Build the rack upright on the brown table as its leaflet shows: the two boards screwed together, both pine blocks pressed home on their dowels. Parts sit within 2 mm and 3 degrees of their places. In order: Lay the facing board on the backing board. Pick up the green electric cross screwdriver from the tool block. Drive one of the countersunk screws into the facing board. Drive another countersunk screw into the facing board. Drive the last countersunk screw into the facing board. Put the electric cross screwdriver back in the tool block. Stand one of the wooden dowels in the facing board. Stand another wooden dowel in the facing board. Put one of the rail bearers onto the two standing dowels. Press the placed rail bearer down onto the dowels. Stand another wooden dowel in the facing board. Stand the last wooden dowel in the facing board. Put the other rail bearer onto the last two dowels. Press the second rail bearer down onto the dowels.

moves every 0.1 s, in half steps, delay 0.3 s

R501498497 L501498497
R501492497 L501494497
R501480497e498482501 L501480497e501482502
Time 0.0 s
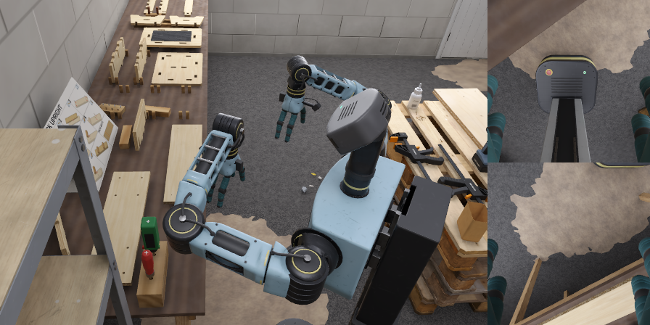C540 R547702538500600500450500413112t519434631i519566631m481566631r481434631e616681542 L494712470500600500550500587112t519566631i519434631m481434631r481566631e474678399

R502462496e498464501 L502464496e500464500
R502452496e500450500 L502452496e500452500
R502456496e500454500 L502456496e500456500
R501470497e500470500 L501470497e500472500
R501486497
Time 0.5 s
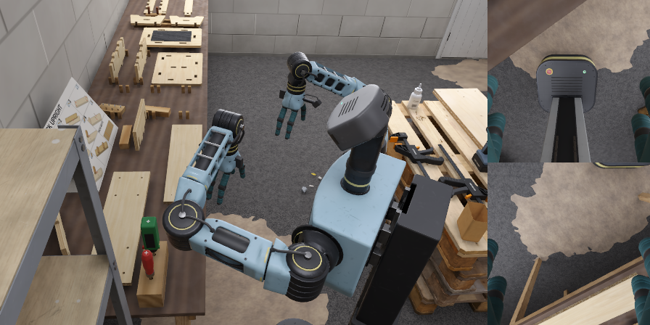C540 R547697539500600500450500413112t519434631i519566631m481566631r481434631e616676542 L494707470500600500550500587112t519566631i519434631m481434631r481566631e474673399

hold
hold
hold
hold
B501499501
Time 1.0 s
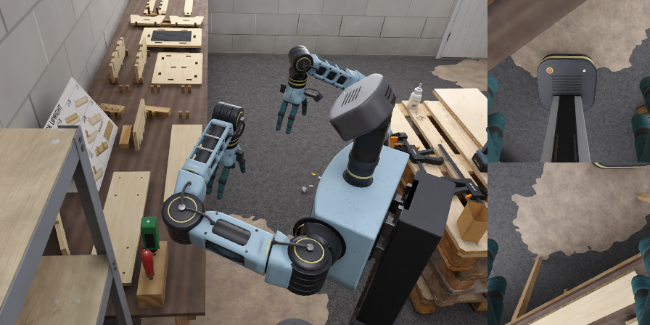C540 R547694539500600500450500413112t519434631i519566631m481566631r481434631e616672542 L494704470500600500550500587112t519566631i519434631m481434631r481566631e474669399

B504495508
L501500497 B510487518
B517479530
B524471542
B530465552
B536459560
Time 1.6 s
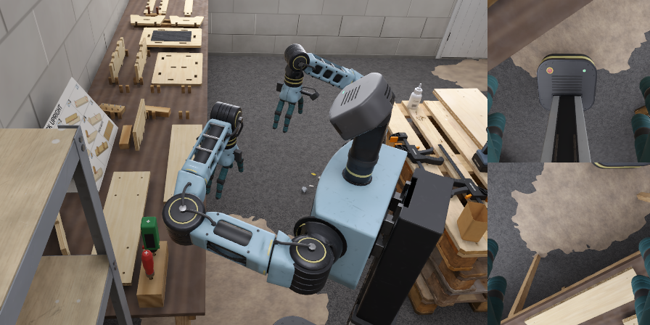C540 R539693543500600500456500410112t519434631i519566631m481566631r481434631e609672550 L490703472500600500544500590112t519566631i519434631m481434631r481566631e474669400

B540455567
B543451573
B546449577
B547448578
B547448577
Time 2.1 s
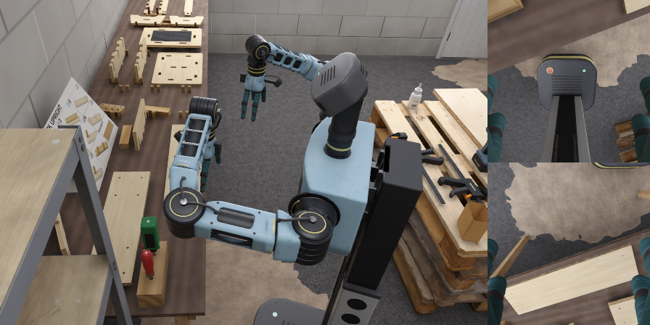C540 R506694558500600500476500403112t519434631i519566631m481566631r481434631e571672580 L474704478500600500524500597112t519566631i519434631m481434631r481566631e473669404

B545450575
B543453572
B539456566
B534461558
B528467548
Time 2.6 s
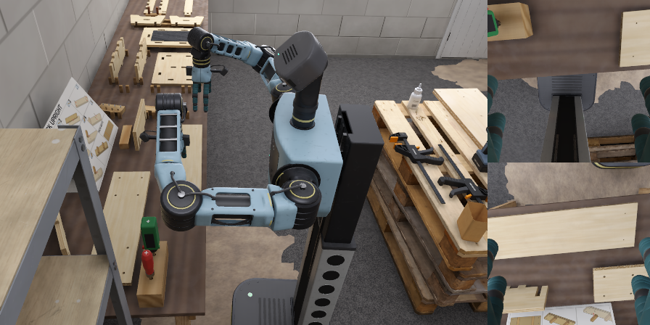C540 R460694567501600500503500400112t519434631i519566631m481566631r481434631e516672605 L450704480500600500497500600112t519566631i519434631m481434631r481566631e470669409

B522474538
B515481527
B508489516
hold
hold
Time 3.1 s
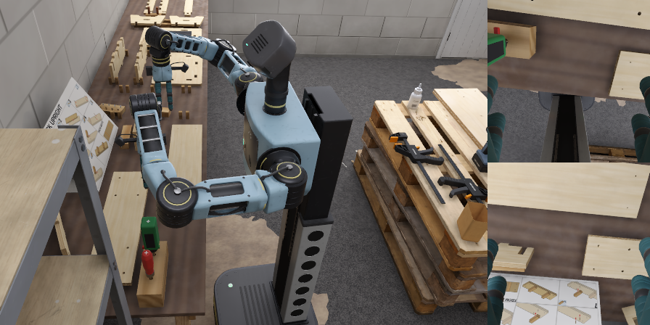C540 R432694565501600500520500402112t519434631i519566631m481566631r481434631e481672613 L437704479500600500480500598112t519566631i519434631m481434631r481566631e469669411

hold
hold
hold
hold
hold
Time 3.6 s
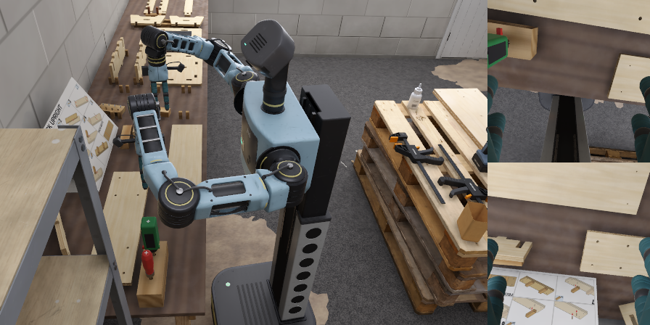C540 R431694564500600500521500402112t519434631i519566631m481566631r481434631e480672613 L437703478500600500479500598112t519566631i519434631m481434631r481566631e469669412

hold
Rt500495498i500499499m500499499r500501499
Rt500484492
Rt500481489i500498499m500498499r500502499
Ri500496500m500496500r500504500
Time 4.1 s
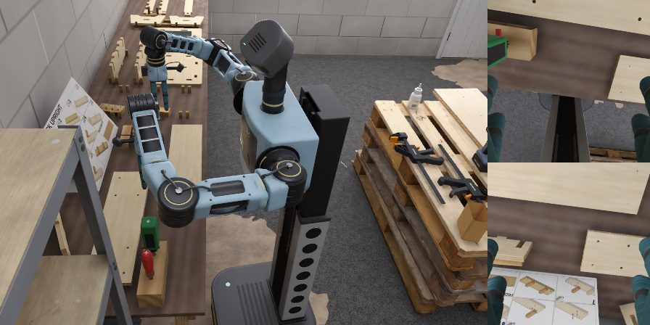C540 R431694564500600500521500402112t519433631i519566631m481566631r481434631e480672613 L437703478500600500479500598112t519566631i519434631m481434631r481566631e469669412

Rt500494496i500495501m500495501r500505501
Rt500498499i500494501m500494501r500506501
Ri500494501m500494501r500506501
Ri500495500m500495500r500505500
Ri500495500m500495500r500505500
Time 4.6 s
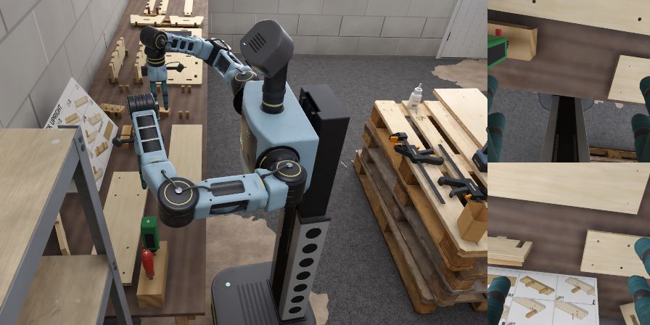C540 R431694565500600500521500402112t519414620i519560631m481560631r481440631e480672613 L437704478500600500479500598112t519566631i519434631m481434631r481566631e469669412

Ri500495500m500495500r500505500
hold
hold
hold
hold
hold
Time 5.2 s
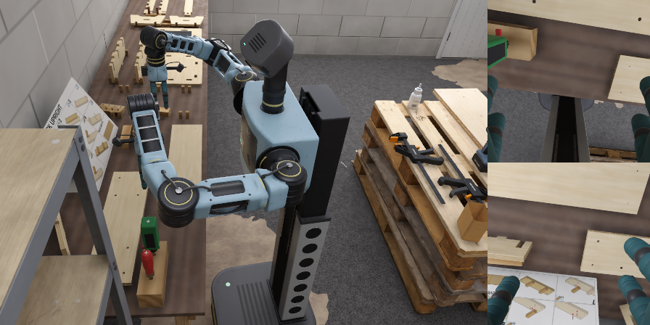C540 R431694564500600500521500402112t519414620i519552631m481552631r481448631e480672613 L437704478500600500479500598112t519566631i519434631m481434631r481566631e469669412

R503498498
R505498497
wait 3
R498506497500494500500 L489500488500492500500t500494500i500506500m500506500r500494500e502488496
R492516496500486500500 L473500475498484501500t500488500i500512500m500512500r500488500e506474491
R483530493500476500500 L452500458498474501500t500488500i500512500m500512500r500488500e510460486
R474542491500466500500 L435498445497466502500t500498501i500504501m500504501r500496501e509466489
R469552490501460502500 L424498436498460504500t500487502i500521502m500521502r500479502e505476494
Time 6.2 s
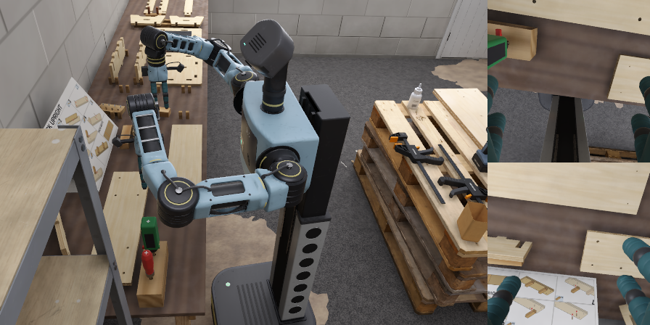C540 R431694564500600500522500403112t519414620i519552631m481552631r481448631e479672613 L436704477500600500477500597109t519563631i519437631m481437631r481563631e469667411

R466558489501456502500 L422498432498456504500t500496500i500506501m500506501r500494501
R465560488501454502500 L425504430498454504500t500484500i500523500m500523500r500477500
R463560489498454501500 L432510430498454504500t500504498i500493498m500493498r500507498
R463558489498454501500 L441520429496456505500
R463558489499454503500 L450528430496456505500
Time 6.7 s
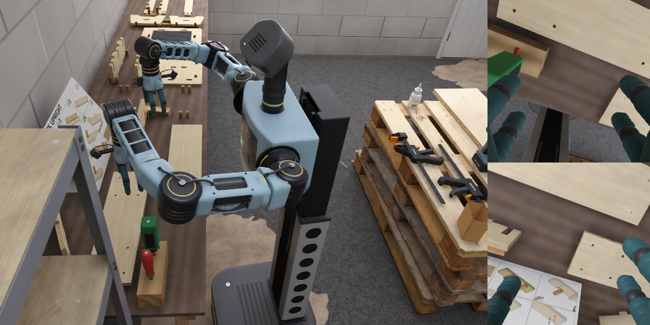C540 R424705563501600500548500412112t519414620i519552631m481552631r481448631e476675611 L420704465500600498452502588077t519548633i519455633m481455633r481545633e470663409

R465558488501454502500 L461538430495456503500
R465560488501454502500 L470548428497456502500
R465560488499454503500 L480558429498456504500
R463560489499454503500 L489566427498456504500
R463560489499454503500 L496574427496456505500
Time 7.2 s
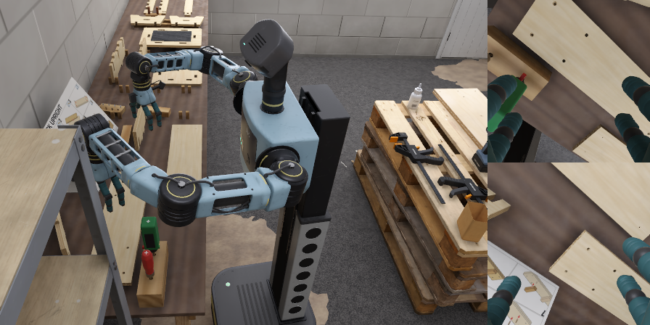C540 R416718560501600500575499434112t519414620i519552631m481552631r481448631e472679608 L408709451499600496425502566087t519552631i519448631m481448631r481552631e470665408

R463560489499454503500 L502576428495454503500
R463560489499454503500 L503580427497456502500
R463560489499454503500 L504580429497456502500
R463560489501454502500 L503580427497456502500
R465558488501454502500 L504578429497456502500
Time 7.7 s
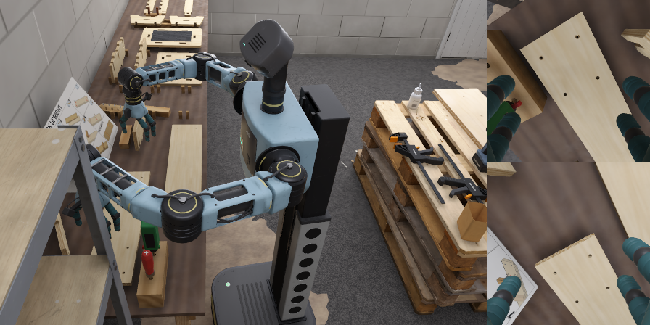C540 R407731558501600500593499463112t519414620i519552631m481552631r481448631e467684604 L406725435499600493407502538088t519552631i519448631m481448631r481552631e474672400

R466554489499458503500 L506574431497458502500
R472546490501462504500 L505568436498462504500
R479534495499472503500 L505552451498470504500
R488522496501482502500 L505536465498478501500
R494512499 L504518481498488501500
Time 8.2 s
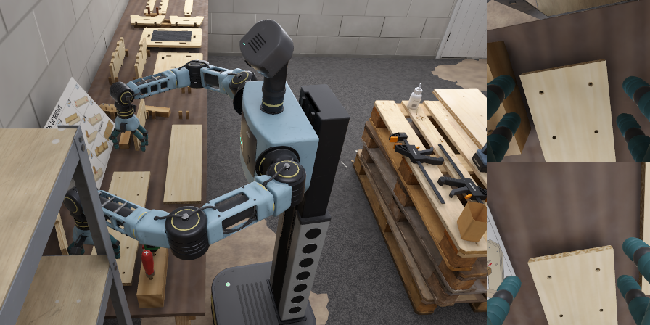C540 R399744556501600500600499496112t519414620i519552631m481552631r481448631e462689599 L406742420500600491400501506088t519552631i519448631m481448631r481552631e477679396

R499504498501496502500
hold
hold
hold
hold
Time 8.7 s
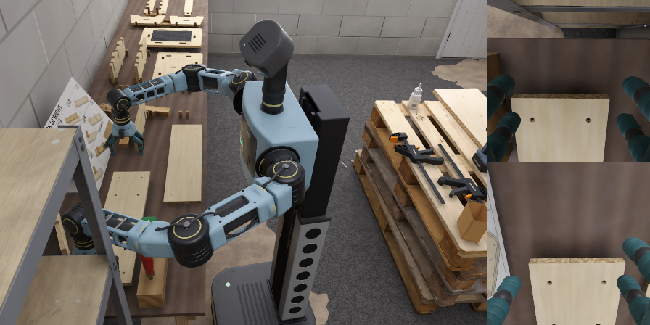C540 R396749556500600500600500507112t519414620i519552631m481552631r481448631e461690597 L406748414501599490400500493088t519552631i519448631m481448631r481552631e478681395

hold
hold
L504498499
hold
hold
L503498501
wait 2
R509520496 L509520499
R515540494498500501500 L515540494
R520556494 L520558494
R518560495 L518560495
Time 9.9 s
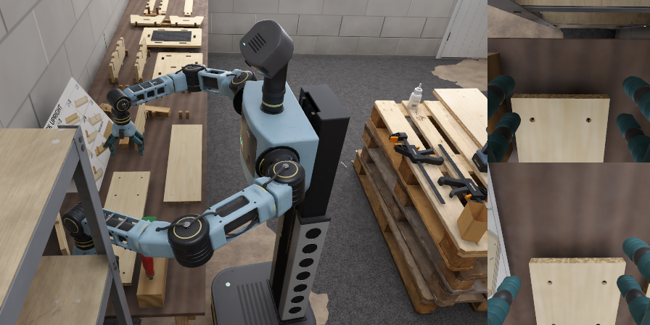C540 R396749556500600501600500507112t519414620i519552631m481552631r481448631e461690597 L406749414501599490400500493088t519552631i519448631m481448631r481552631e478681395

R512558496 L513560498
R508554497 L509556499
R504548499 L504550499
R503544501 L503544501
R502528499 L502528499
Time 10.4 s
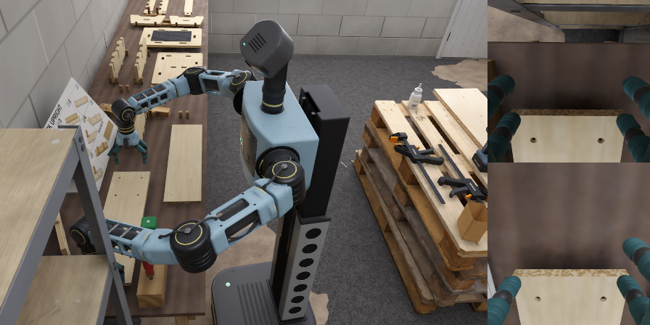C540 R399761554500600500600500507112t519414620i519552631m481552631r481448631e462694597 L409760413501599490400500493088t519552631i519448631m481448631r481552631e479687395

R502514499
hold
L504500499
hold
hold
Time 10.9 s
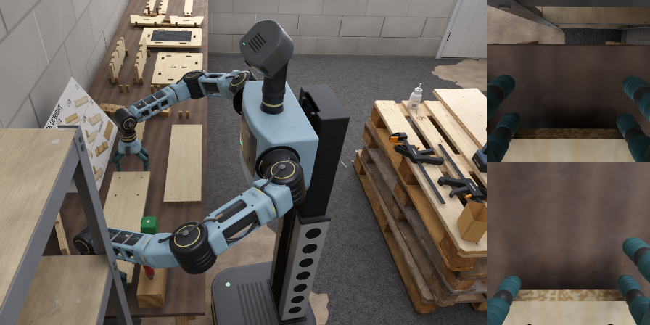C540 R399768554500600500600500507112t519414620i519552631m481552631r481448631e462696596 L409768413501599490400500493088t519552631i519448631m481448631r481552631e479690396

hold
hold
R501498502
hold
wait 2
R503498493 L501498504
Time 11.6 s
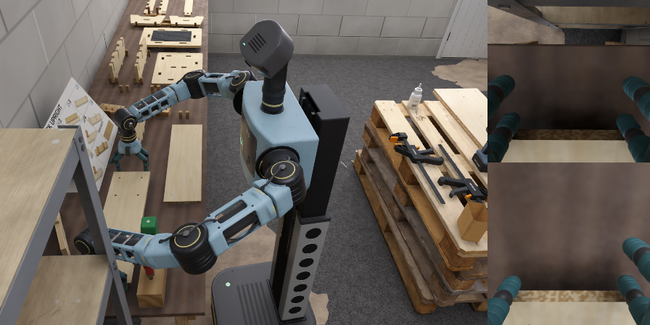C540 R399768555500600500600500507112t519414620i519552631m481552631r481448631e462696596 L409768413501599490400500493088t519552631i519448631m481448631r481552631e479690396

R504498488 L501498512
R503498483 L500498514
R503498483e489498491 L501498516
R503498483 L501500516
R504498485 L501500516
R504498485 L501498516
